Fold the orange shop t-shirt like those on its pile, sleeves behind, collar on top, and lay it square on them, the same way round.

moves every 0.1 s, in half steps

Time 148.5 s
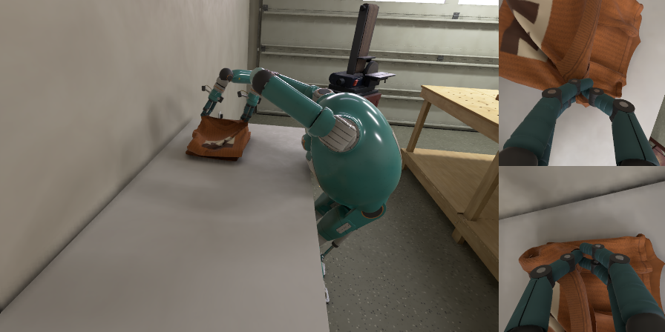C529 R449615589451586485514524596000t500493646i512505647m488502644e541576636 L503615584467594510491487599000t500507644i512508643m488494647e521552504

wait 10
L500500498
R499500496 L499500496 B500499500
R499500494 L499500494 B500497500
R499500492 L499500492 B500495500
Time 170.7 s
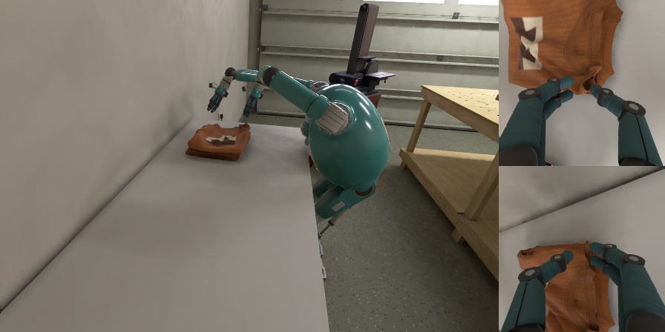C529 R452617627451581467512544589024t500479646i512520647m488520646e547582679 L507617615463589473510533594024t500521645i512480647m488480646e533556557

R500454498528500496500 L500454498524504497500
R499454494526500496500 L499456494522504497500e485464450
R499458490521500495500 L499460490520504499500
R499464490518500495500 L498466488516502500500
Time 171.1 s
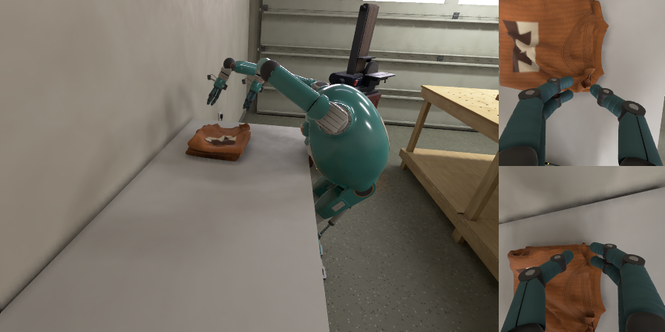C529 R452608627453586481513528595024t500479646i512520647m488520646e543574672 L506609614464592488513518597024t500521645i512480647m488480646e529548546

R498474488514500498500 L499472490512502498500
R499484494 L499484494508500499500
hold
hold
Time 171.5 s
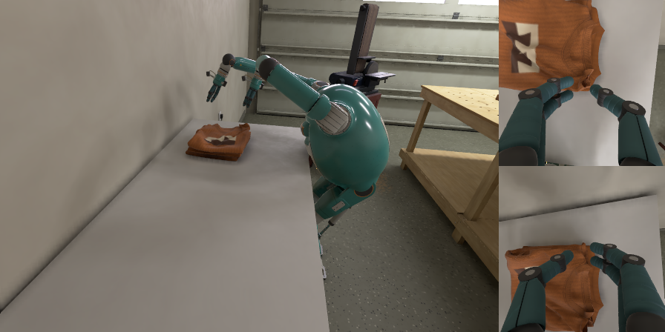C529 R452603625454588488513520597024t500479646i512520647m488520646e541571669 L506604613464593496514510599024t500521645i512480647m488480646e528546541

R500500500500500500500
L497504496500500498500
L495518479506500489500
L492534457515500478500
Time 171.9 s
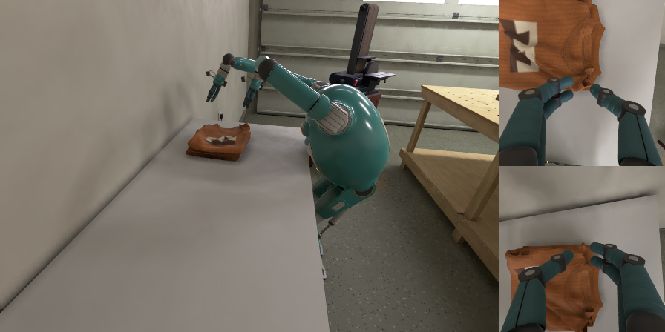C529 R452603625454588488513520597024t500479646i512520647m488520646e541571669 L506605612466594496514509599024t500521645i512480647m488480646e526547538

L489540449517502475500
L489540451515502478500
L492538461513500480500
L495536466512500482500
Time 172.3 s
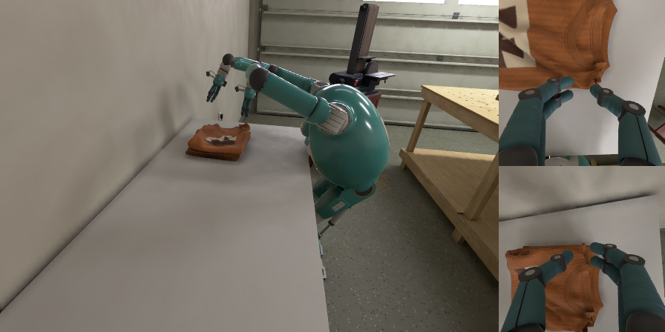C529 R452603625454588488513520597024t500479646i512520647m488520646e541571669 L504614601484598509515493599024t500521645i512480647m488480646e517554521

L494536475508500489500
L495534481505500493500
L498534488
L499534492
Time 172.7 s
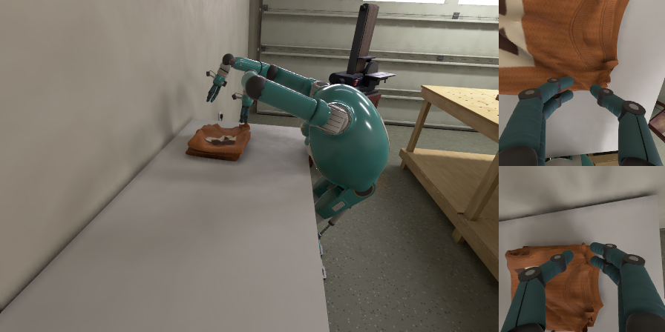C529 R452603625454588488513520597024t500479646i512520647m488520646e541571669 L504620597490599514514488598024t500521645i512480647m488480646e515560515

L499532494
L499530496
L500524498
L500520500e500500502
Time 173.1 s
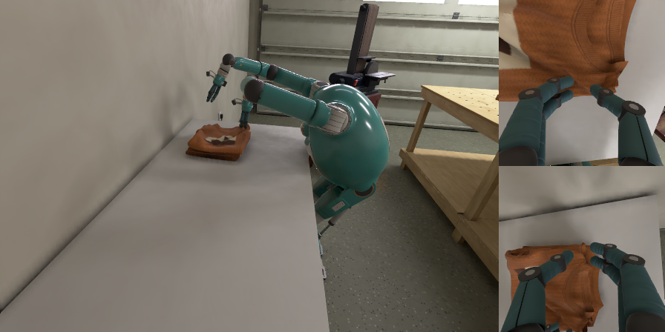C529 R452603625454588488513520597024t500479646i512520647m488520646e541571669 L504628596490599513514488598024t500521645i512480647m488480646e513563514

L501516504e501498508
L501510510e499504510
L502508516
L503506522
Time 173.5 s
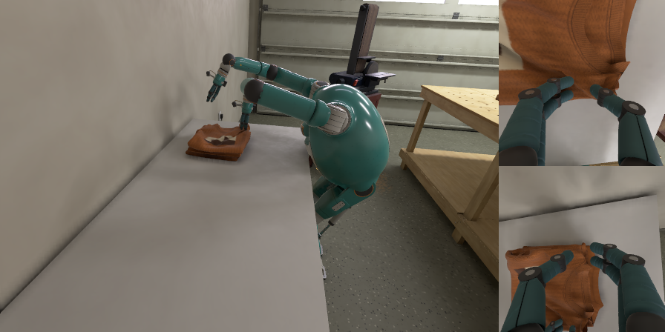C529 R452603625454588488513520597024t500479646i512520647m488520646e541571669 L504630598490599513514488598024t500521645i512480647m488480646e514563516

R500502500 L504506526
L504504528
L504504528
L504502528
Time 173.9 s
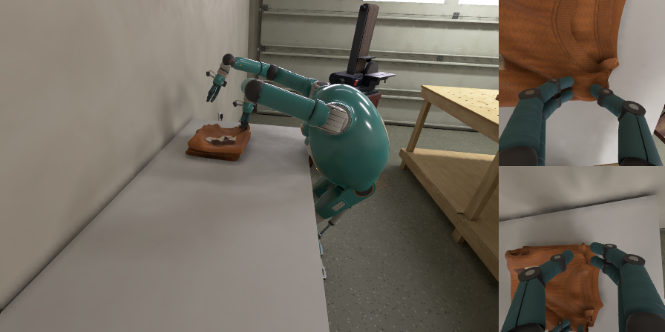C529 R452603625454588488513520597024t500479646i512520647m488520646e541571669 L505632604490599513514488598024t500521645i512480647m488479646e514564522

L503502524
L503502520
L503502520
L503500520m500501500
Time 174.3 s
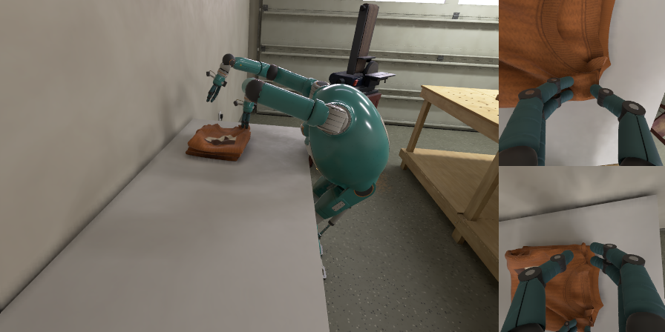C529 R452603625454588488513520597024t500479646i512520647m488520646e541571669 L505632608490599513514488598024t500521645i512480647m488479646e515565527

L503500520
L503500520
L503502520
L503500520
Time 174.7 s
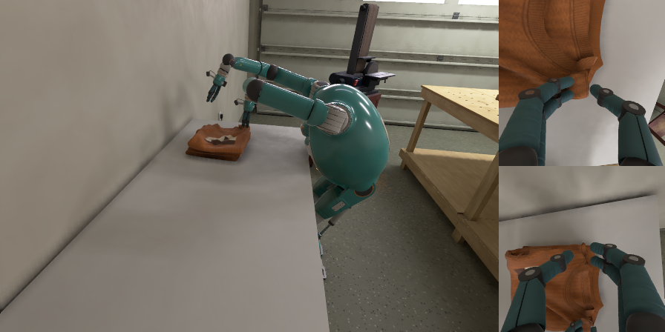C529 R452603625454588488513520597024t500479646i512520647m488520646e541571669 L506632613490599513514488598024t500521645i512480647m488480646e516566531

L503500522
L503500524
L503500524
L503498524
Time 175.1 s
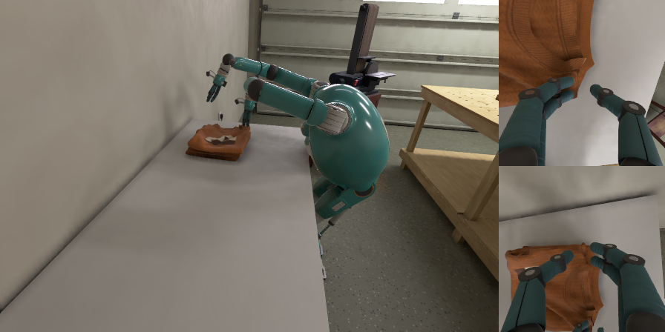C529 R452603625454588488513520597024t500479646i512520647m488520646e541571669 L507632618490599513514488598024t500521645i512480647m488480646e517567536

L503498520
L502496516
L499484510
L501472506
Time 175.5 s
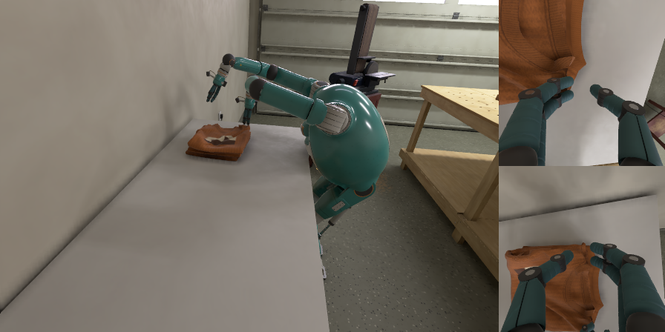C529 R452603625454588488513520597024t500479646i512520647m488520646e541571669 L507631621490599513514488598024t500521645i512480647m488480646e519566540

L498460502
L498454502
L496454499498500502500
L497460494499500504500
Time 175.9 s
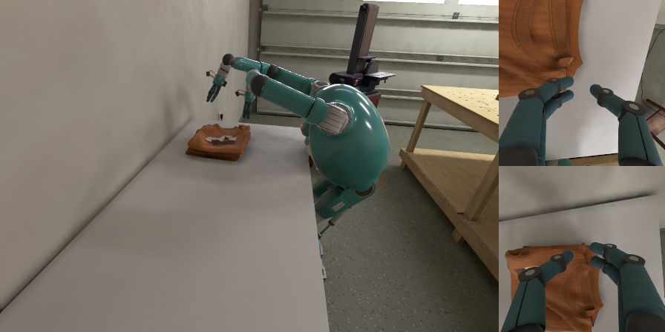C529 R452603625454588488513520597024t500479646i512520647m488520646e541571669 L507621622489599513514489598024t500521645i512480647m488480646e520562540

L496462488497500508500
L495462482496498511500
L495462477494498515500
L496466474494500517500
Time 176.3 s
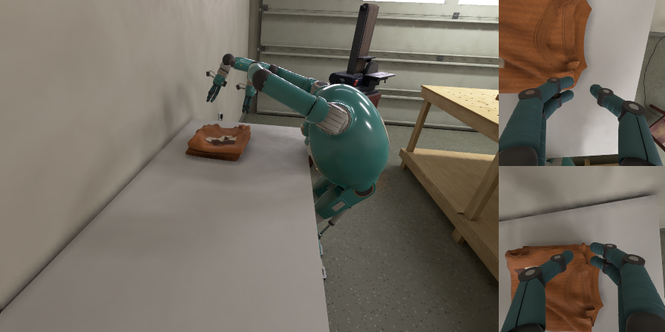C529 R452603625454588488513520597024t500479646i512520647m488520646e541571669 L505613618481598510514493599024t500521645i512480647m488480646e521556538

L497478482496500511500
hold
hold
hold
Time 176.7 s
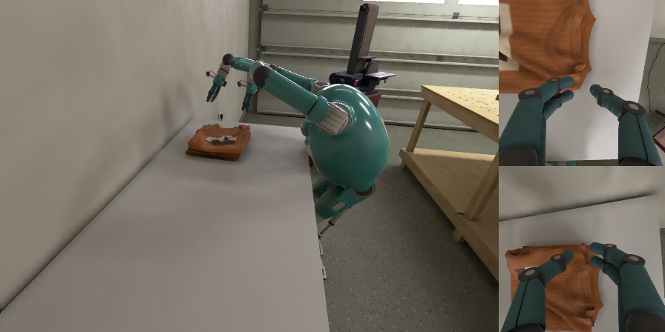C529 R452603625454588488513520597024t500479646i512520647m488520646e541571669 L505610616476597508515495599024t500521645i512480647m488480646e522553536

L492500473500500502500t500505500i500496500m500495500
L482498444502500502500t500513500i500487500m500487500e485488440
L474496431502498502500e485486427
L472496433503498504500t500509500
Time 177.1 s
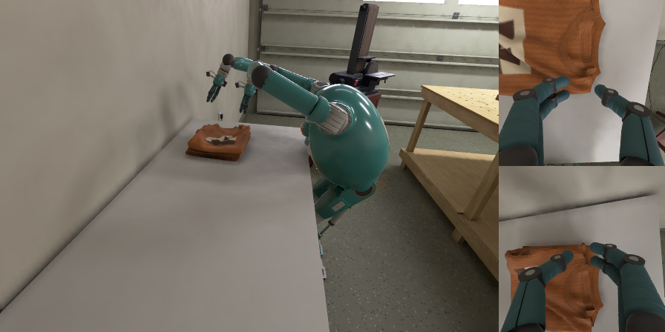C529 R452603625455588488513520597024t500479646i512520647m488520646e541571669 L502610606475596509514494599042t500530646i512471647m488471646e520551526

L473498437503500504500m500496500
L471500440503500504500
L467498442
L466500444500500502500
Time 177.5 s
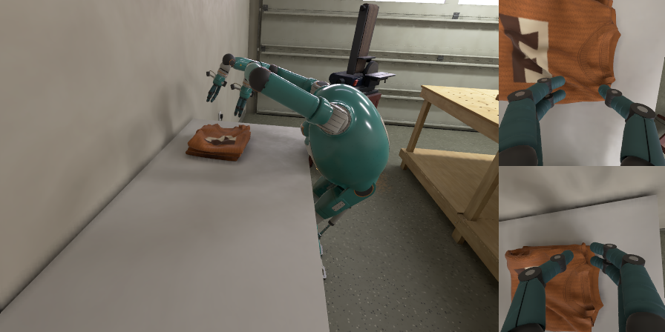C529 R452603625454588488513520597024t500479646i512520647m488520646e541571669 L495609593472595511514493599050t500534646i512467647m488468646e518551512

L464500447501500504500
L464500447501500504500
L462500449503498504500
L459500451
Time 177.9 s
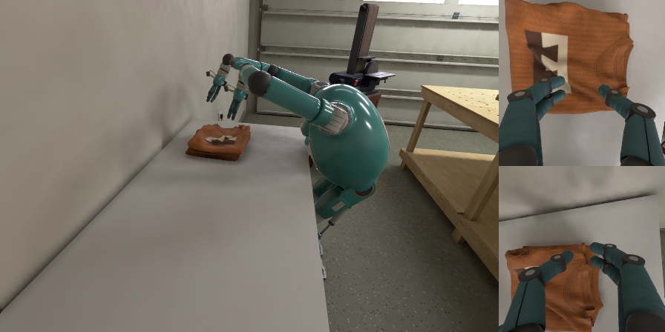C529 R452603625454588488513520597024t500479646i512520647m488520646e541571669 L488609582470595512514492599050t500534646i512467647m488468646e517553500

L457502454501500504500
L453504454501500504500
L449504455501500504500e504506469
L445506457501500504500e504508471
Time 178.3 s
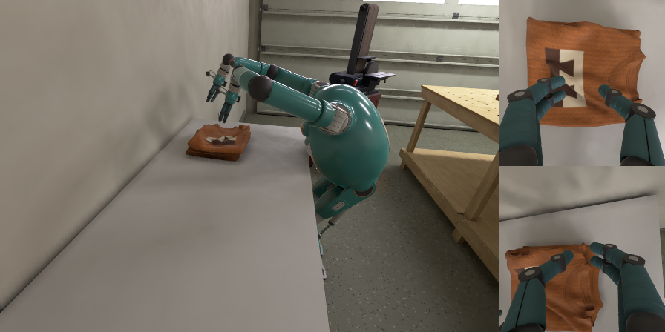C529 R452603625454588488513520597024t500479646i512520647m488520646e541571669 L476610571467594513514491599050t500534646i512467647m488468646e518555492

L444506460503500504500e501510478
L440508460501498504500
L438506461501498504500
L436510463501500504500
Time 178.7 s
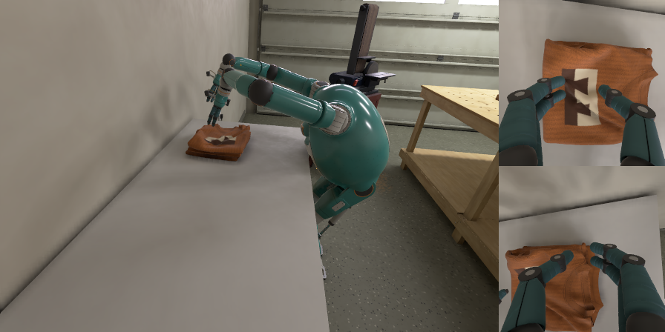C529 R452603625454588488513520597024t500479646i512520647m488520646e541571669 L465611564465593513514491599050t500534646i512467647m488468646e518558488

L432510465501500504500
L431510468501500504500
L427510470503500504500
L431508472501500504500
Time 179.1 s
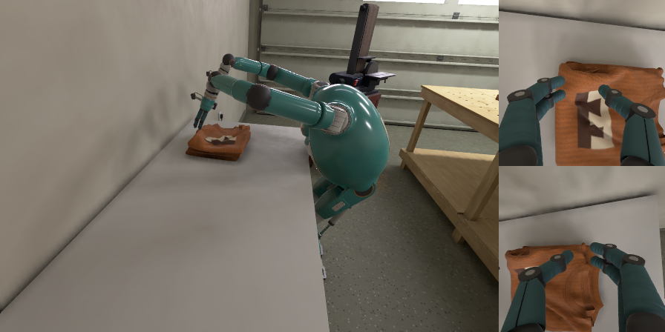C529 R452603625454588488513520597024t500479646i512520647m488520646e541571669 L448613555463592515514490598050t500534646i512467647m488468646e516562488

L457506482
L487502496500500502500
hold
hold
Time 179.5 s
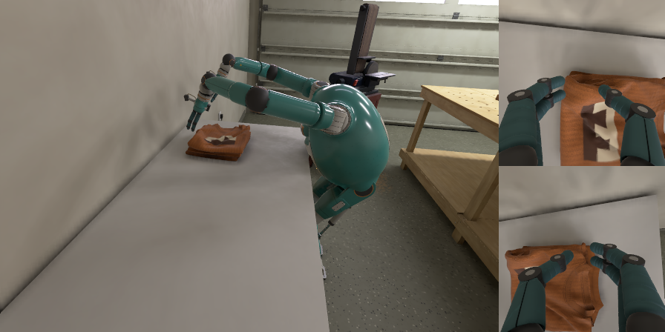C529 R452603625454588488513520597024t500479646i512520647m488520646e541571669 L442614553461591515514490598050t500534646i512467647m488468646e515564489

L510512511496500499500
L517524520491500495500
L520528523489500494500
L517526522491500493500
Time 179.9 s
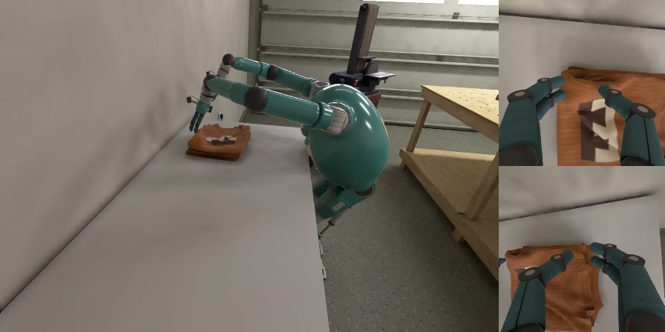C529 R452603625454588488513520597024t500479646i512520647m488520646e541571669 L445618556464593510514495599050t500534646i512467647m488468646e514565493

L515524518493500495500
L513524516493500497500
L508522513493500497500
L505522509
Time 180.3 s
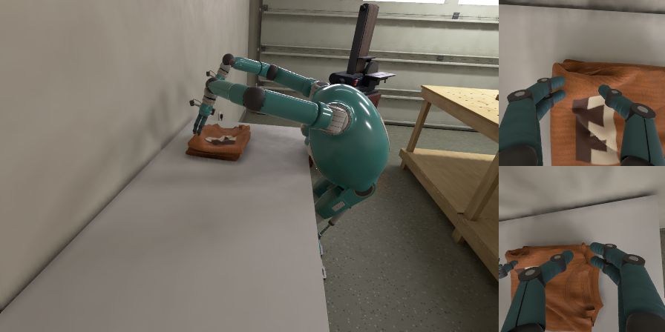C529 R452603625454588488513520597024t500479646i512520647m488520646e541571669 L448623559467594506514499599050t500534646i512467647m488468646e513566498

L501520506
L499520504
L497518505
L495518505
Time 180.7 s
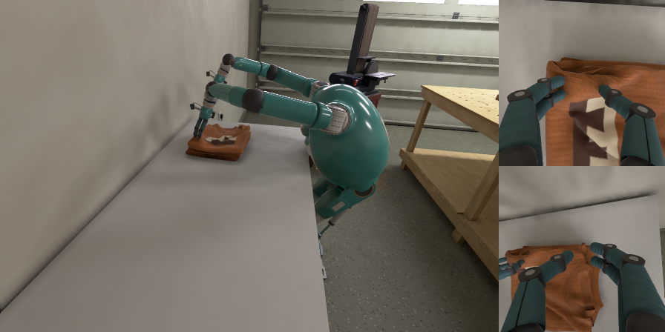C529 R452603625454588488513520597024t500479646i512520647m488520646e541571669 L448628561467594505514500599050t500534646i512467647m488468646e512568499

L494516503
L494514503
L492510503
L495510505
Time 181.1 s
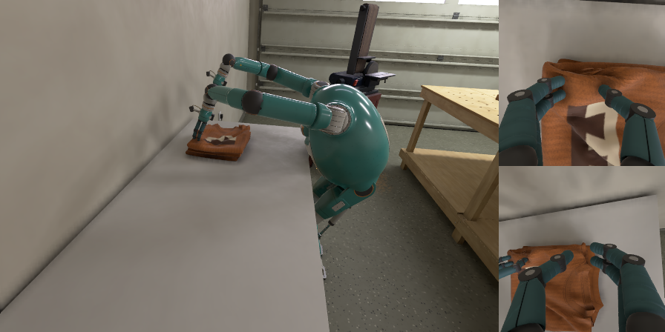C529 R452603625454588488513520597024t500479646i512520647m488520646e541571669 L447631561467594505514500599050t500534646i512467647m488468646e512570500

L495510505
L492510503
L492510503
L494508503
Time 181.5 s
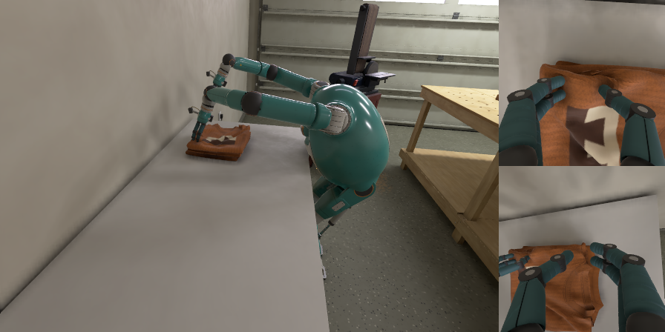C529 R452603625454588488513520597024t500479646i512520647m488520646e541571669 L445633562467594505514500599050t500534646i512467647m488468646e511572502

L492506503
L492506503
L492506503
L492502503
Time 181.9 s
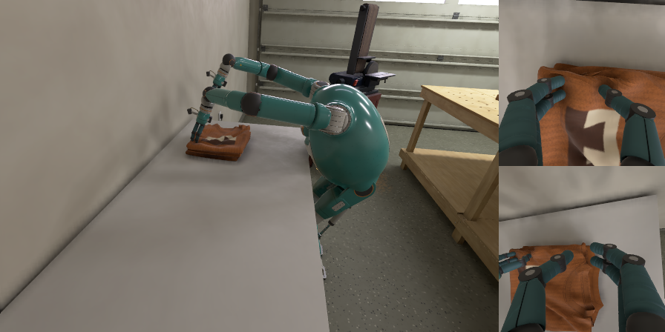C529 R452603625454588488513520597024t500479646i512520647m488520646e541571669 L444634563467594505514500599050t500534646i512467647m488468646e511573504

Lm500499501
hold
hold
L498504500
L496508503
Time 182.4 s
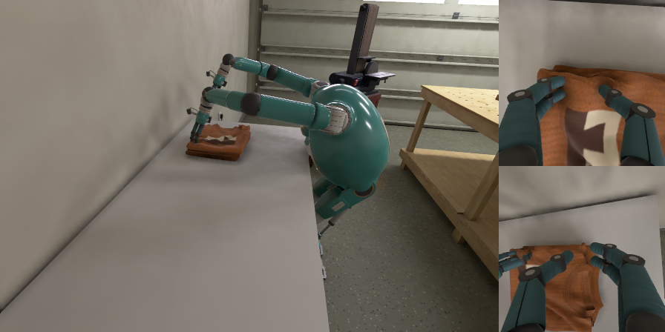C529 R452603625454588488513520597024t500479646i512520647m488520646e541571669 L443635563467594505514500599050t500534646i512467647m488466647e511573504

L496510503
L496510503m500500499
L498508502
L498506500
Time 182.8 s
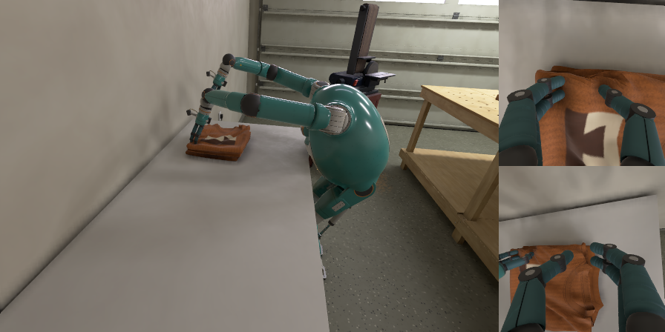C529 R452603625454588488513520597024t500479646i512520647m488520646e541571669 L442636564467594505514500599050t500534646i512467647m488466646e511574505

L498506500m500501500
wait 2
L500502500
L500498500
L498494500m500502501
